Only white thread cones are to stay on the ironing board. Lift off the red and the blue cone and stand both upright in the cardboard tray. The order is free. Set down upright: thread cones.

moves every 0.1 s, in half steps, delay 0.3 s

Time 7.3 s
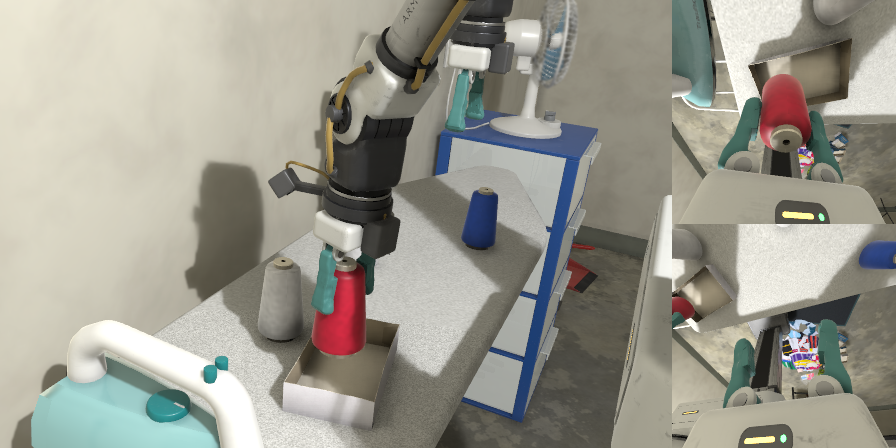C523 R544549459500600500546500589072e593459411 L505585402494600506568499573048e537475354

L501536496
L502524497
L502516497500500500524
L501508498
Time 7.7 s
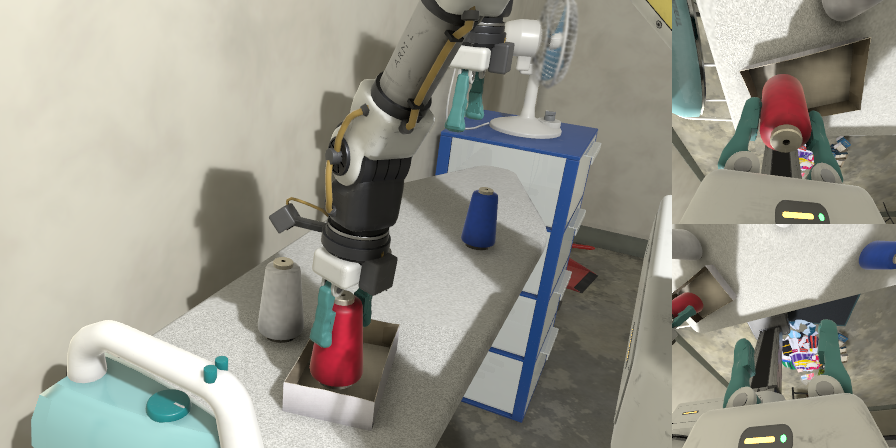C523 R544549460500600500546500589072e593459411 L506595402493600506568500573048e535481359

hold
hold
hold
hold
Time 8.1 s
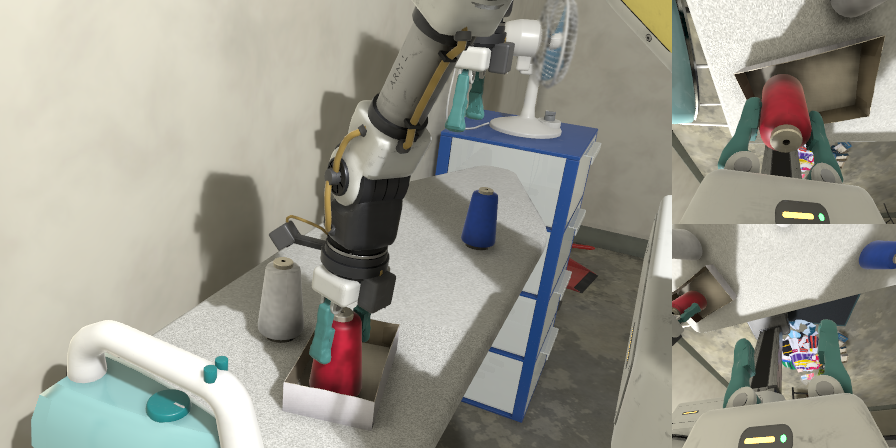C523 R544549460500600500546500589072e593459411 L506599402493600506568500573048e534483361

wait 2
R514514524502508501500 L501472496
R527534552502516501500 L499444489
R542550579502526501500 L487414477503500500500
R547558591502534501500 L473404460
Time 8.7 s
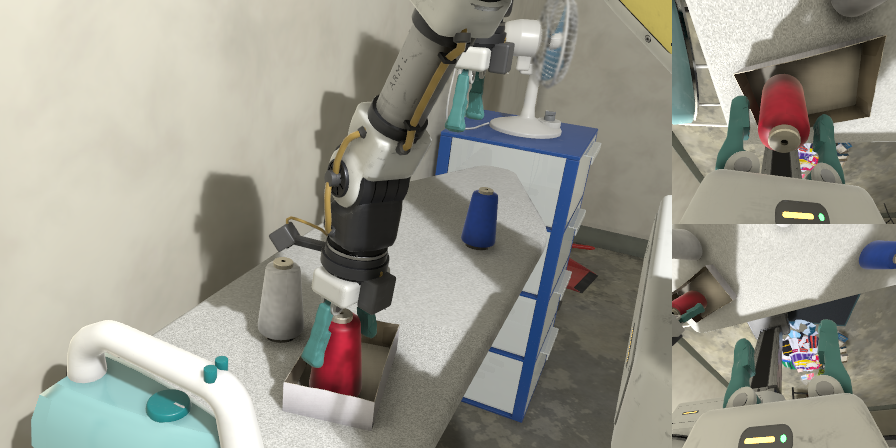C523 R544549460500600500546500589072e593459411 L506600402493600506568500573072e534484361

R551560597503540502500 L454408443
R550560594503540502500 L441422433
R550560594503542502500 L435438428
R551562597503542502500 L437448432
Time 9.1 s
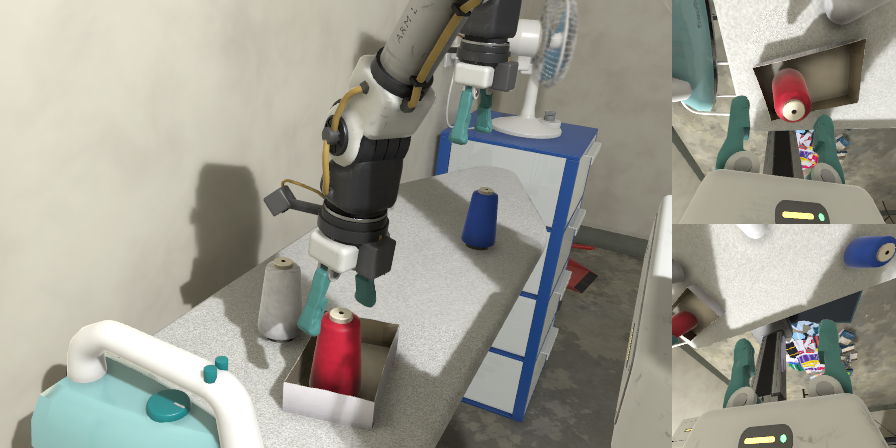C523 R551559475500600500562500579072e589464423 L502584397493600507568499573072e536472349

R551562600503542502500 L450462444
R549560596506538502500 L464474461
R544552583504530501500 L482488478
R536540564504522501500 L493494489
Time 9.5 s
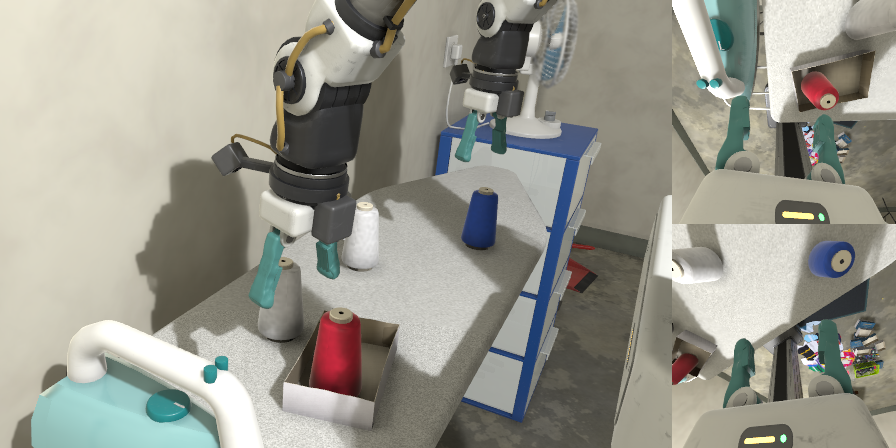C523 R559570491498600501579500562072e587471433 L492573386493600507568499573072e536468341

R523526542502514501500
R516514525503508502500
hold
R503498502503502500500
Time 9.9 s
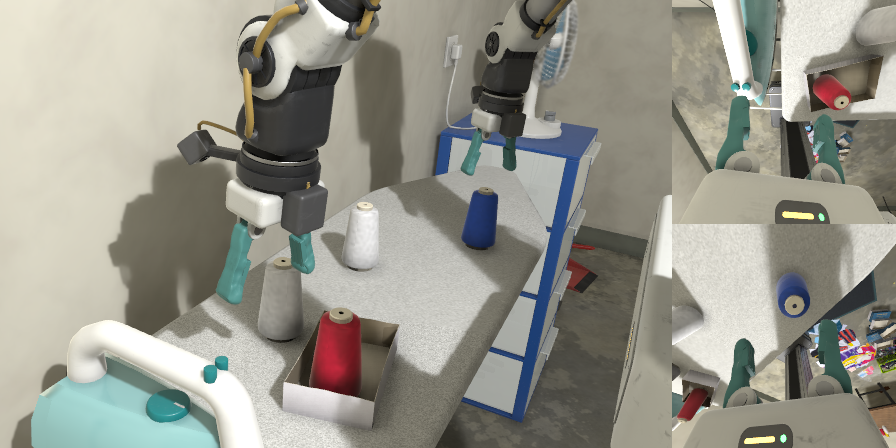C523 R567580508498600503590500545072e587482445 L487570381494600507568499573072e536467338

hold
hold
hold
hold
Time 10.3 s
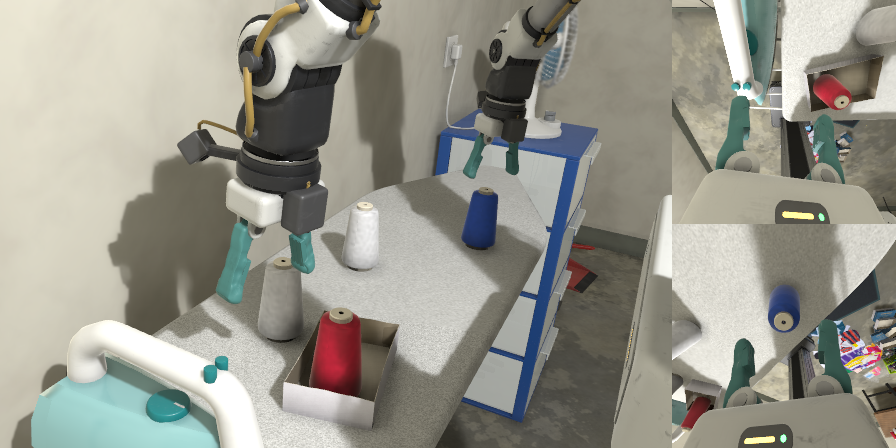C523 R569582511498600504591501541072e587484447 L487570381494600507568499573072e536467338

R501498496
R502496494
hold
hold
R501496496
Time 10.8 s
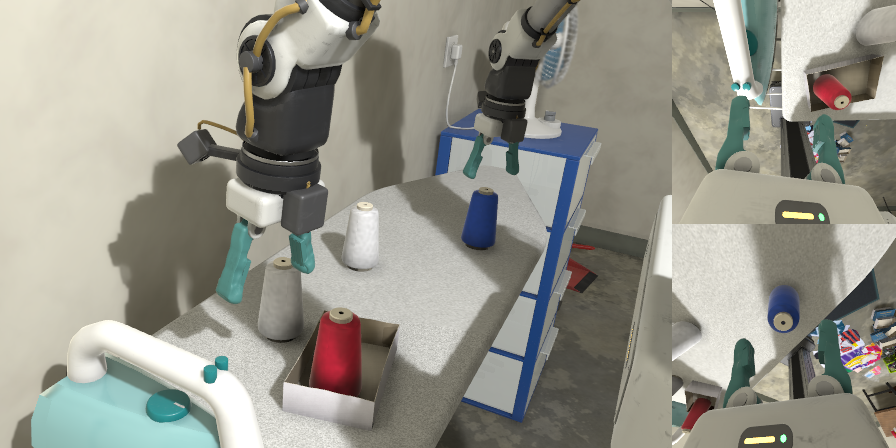C523 R569582511498600504591500541072e587484447 L487570381494600507568499573072e536467338

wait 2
R497524500
R496550502500498500500
R496568502
R498566503
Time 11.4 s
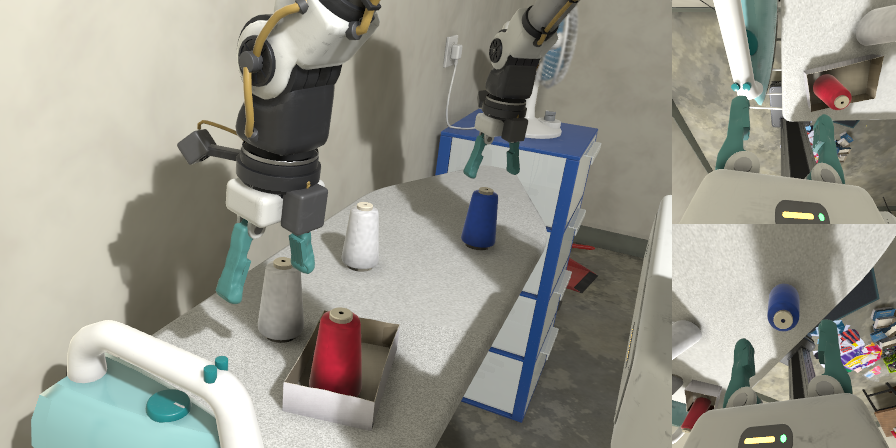C523 R569582511498600504591500541072e587484447 L487570381494600507568499573072e536467338

R500554500
R500538497502500501466
R500520497
R500510497
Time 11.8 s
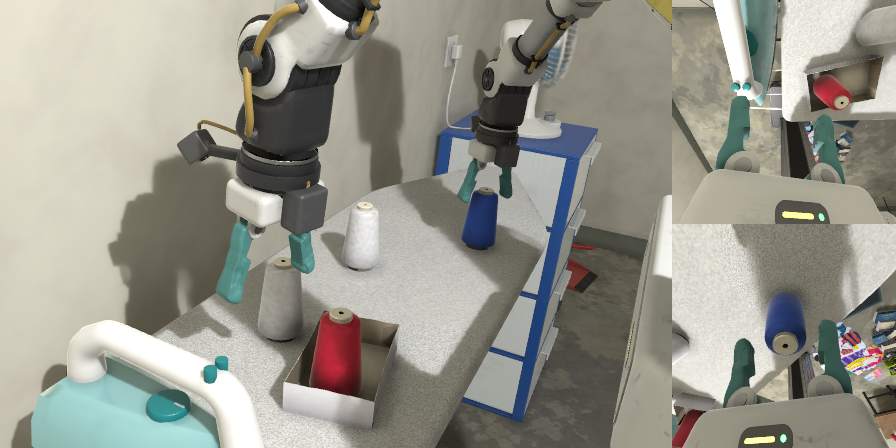C523 R568595512498600504591500542072e585491451 L487570381494600507568499573072e536467338

hold
R501500498
hold
hold
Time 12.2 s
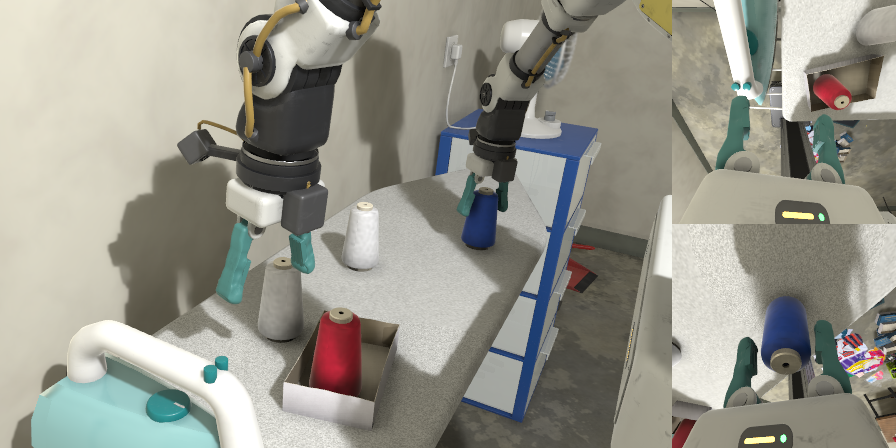C523 R568599512498600504591500542054e585495453 L487570381494600507568499573072e536467338

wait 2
R496480489
R487460477501500498500
R470448448
R453450421
R441460401498502499500
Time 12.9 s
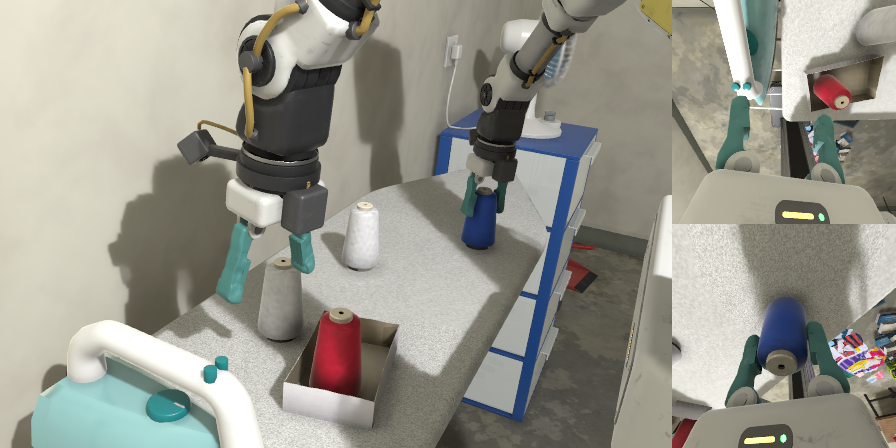C523 R568599512498600504591500542048e585494453 L487570381494600507568499573072e536467338

R437470396
R435480392
R434484391
R435486389498502499500
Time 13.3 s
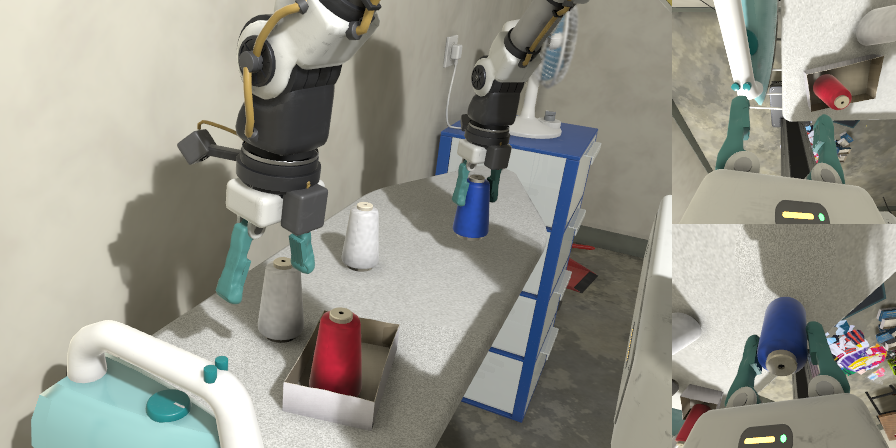C523 R560590499498600505591499541048e581483444 L487570381494600507568499573072e536467338

R433488388
R435490389
R435490392499502502500
R435490392
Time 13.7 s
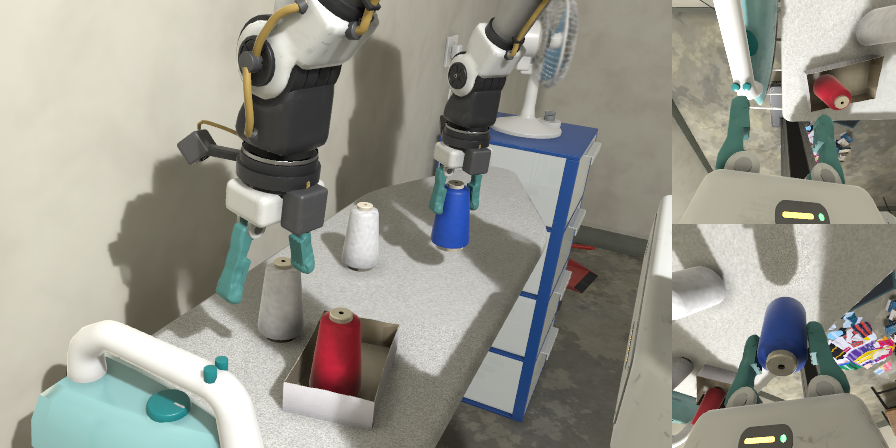C523 R547587479499600505591499540048e575476432 L487570381494600507568499573072e536467338

R435492392
R435492392
R434492391
R434494391500502500500
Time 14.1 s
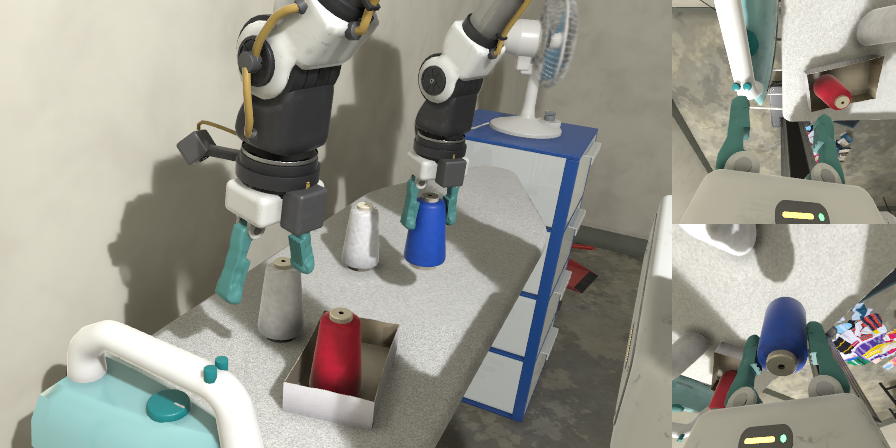C523 R535585458499600504592500539048e571472421 L487570381494600507568499573072e536467338

R436494395
R442494405
R451494417
R465496439
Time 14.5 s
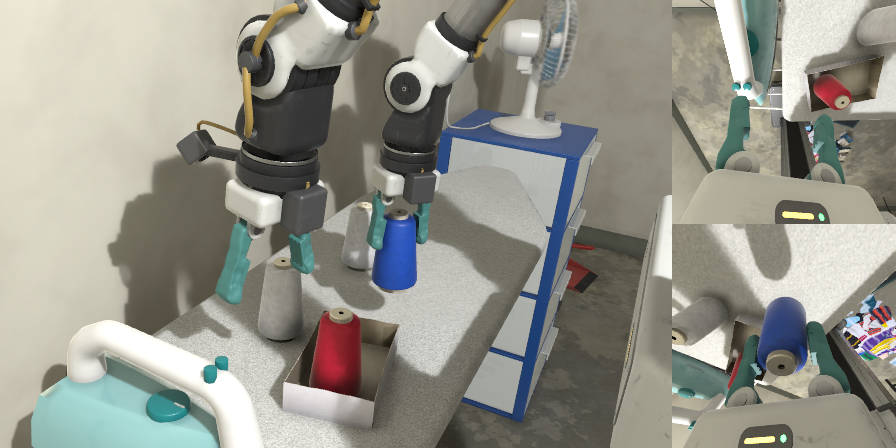C523 R522584438499600504592499539048e566472410 L487570381494600507568499573072e536467338

R478498460
R491498480
R498498493
hold
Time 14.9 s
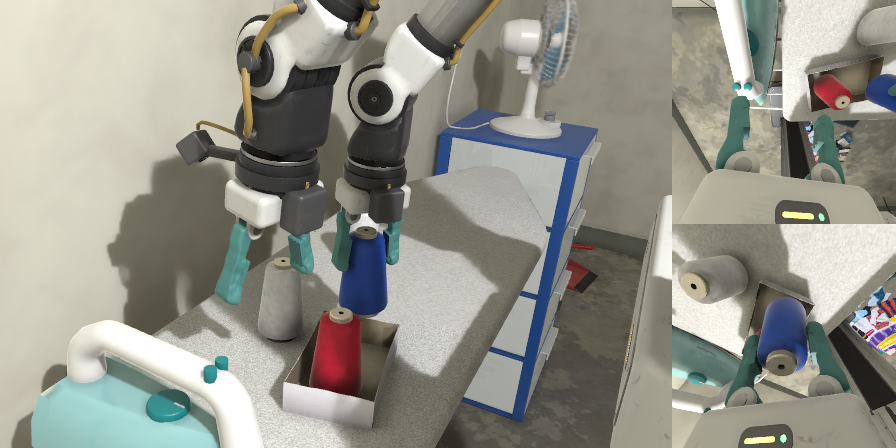C523 R512584422499600505592499538048e562473402 L487570381494600507568499573072e536467338

hold
hold
hold
hold
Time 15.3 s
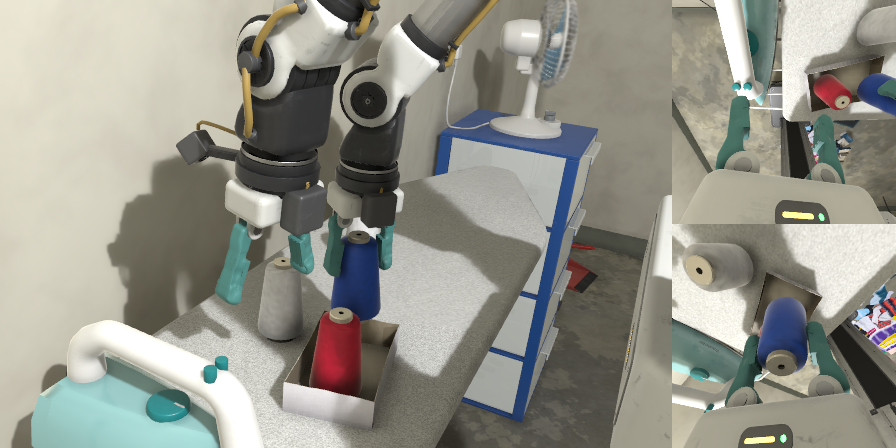C523 R510584419499600504592500538048e562474401 L487570381494600507568499573072e536467338

R503498502
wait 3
R505520497
R507542495499500502500
R507556495
R502552497
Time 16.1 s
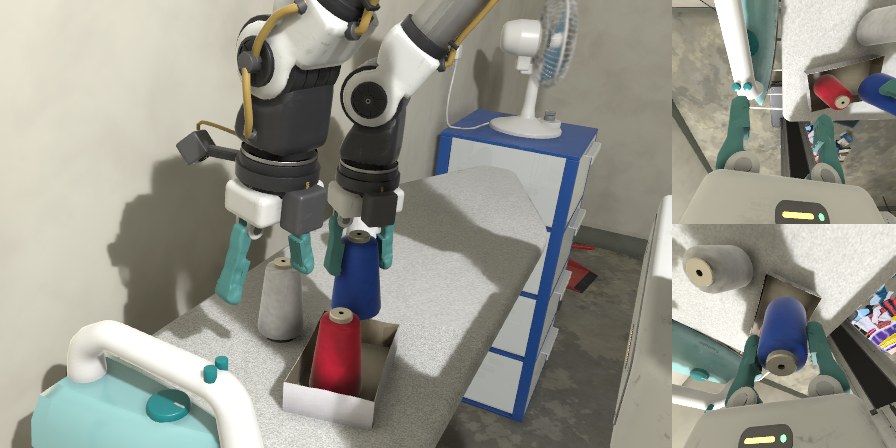C523 R510584420499600504592500538048e562474401 L487570381494600507568499573072e536467338

R501544498
R501534498
R503524500
R503516500500500500524
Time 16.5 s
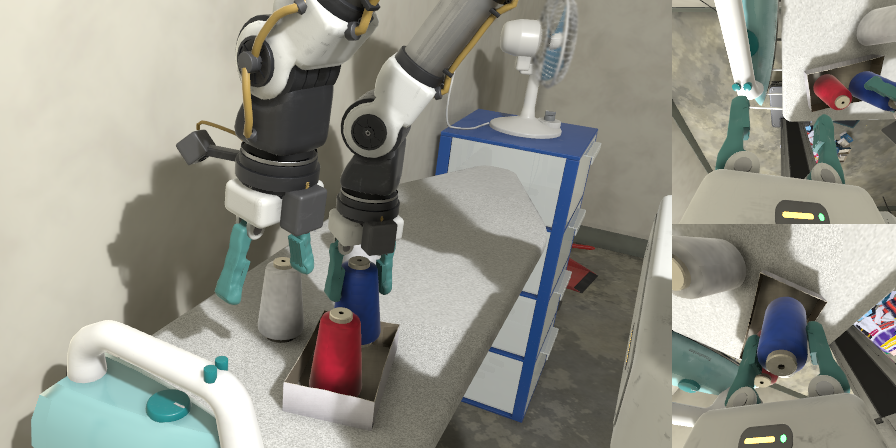C523 R511593419499600504592500538048e557478402 L487570381494600507568499573072e536467338

R503510500
hold
hold
R501502498
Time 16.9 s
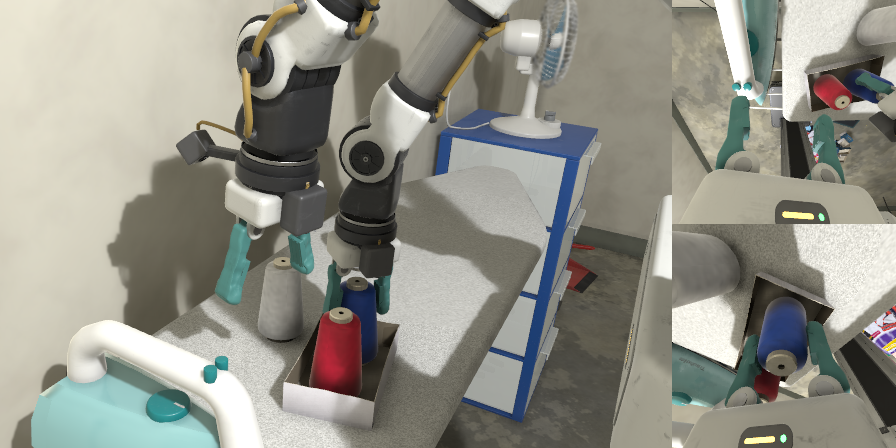C523 R511599419498600504592500538048e554482403 L487570381494600507568499573072e536467338

hold
hold
hold
hold
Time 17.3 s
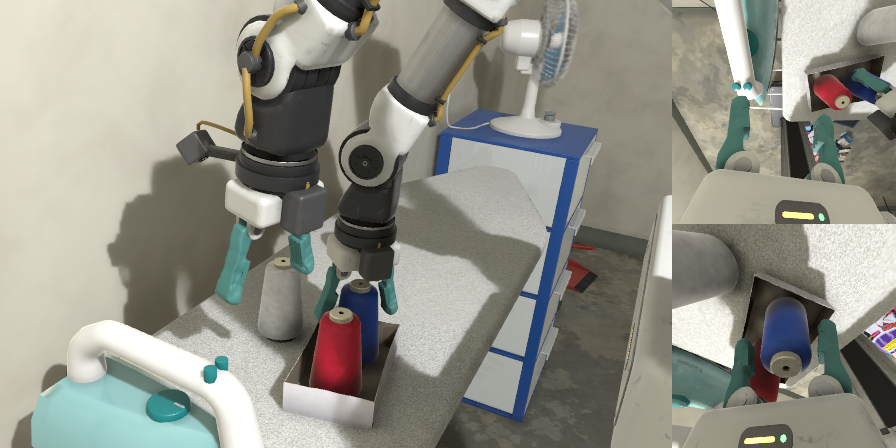C523 R511599419499600504592500538072e554483403 L487570381494600507568499573072e536467338

hold
R501472498
R504442498
R507412495
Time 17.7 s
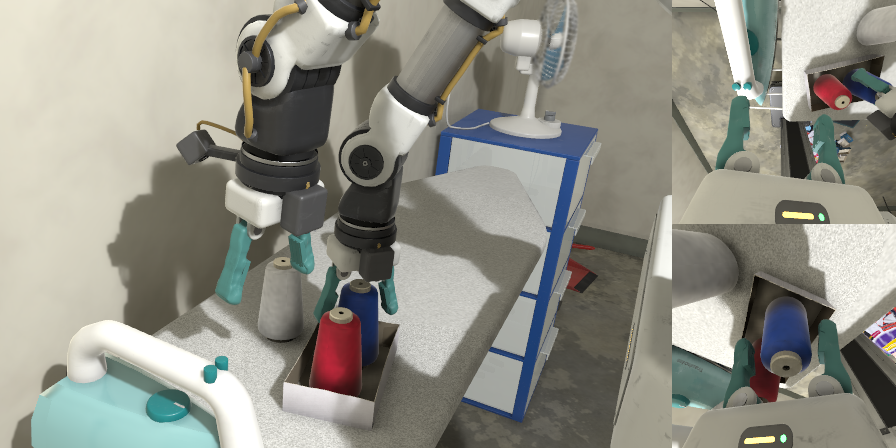C523 R511599419498600504592500538072e554482403 L487570381494600507568499573072e536467338

R512398494
R523390490
R534396489
R540420488
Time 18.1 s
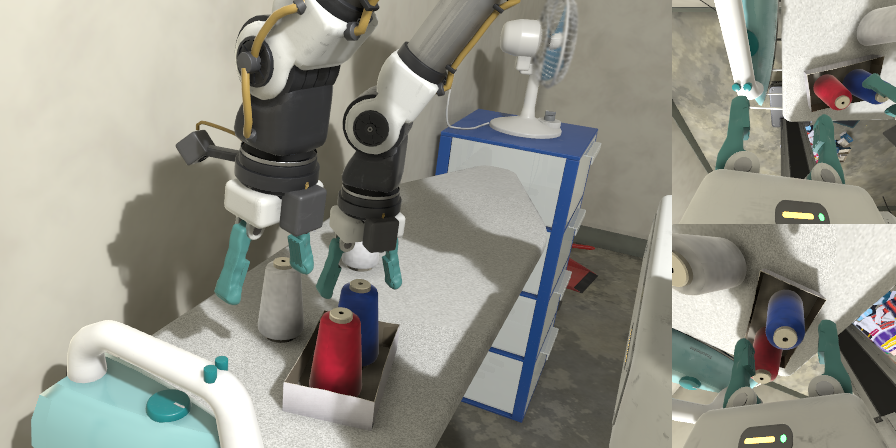C523 R511588418498600504592500538072e558477402 L487570381494600507568499573072e536467338

R536448490
R523474493
R511488496
hold
